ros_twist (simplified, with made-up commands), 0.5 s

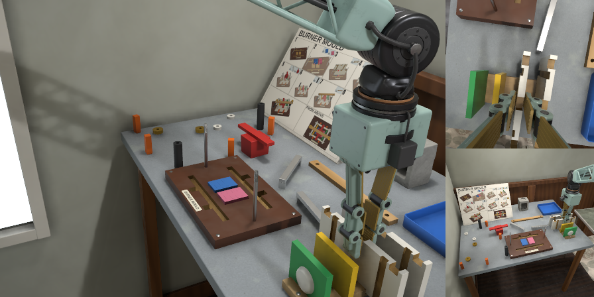R 1048 -272 91, 0 0 -100, 100 1 0, 19. Base. Camera 580 -729 571, 37 81 -45, 91 -41 0

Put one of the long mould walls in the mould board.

twist: {linear: {x: 0.000, y: 0.000, z: 0.024}, angular: {x: 0.00, y: 0.00, z: 0.00}}
gripper: {position: 0.000}
cmd_vel: {linear: {x: 0.000, y: 0.000}, angular: {z: 0.000}}
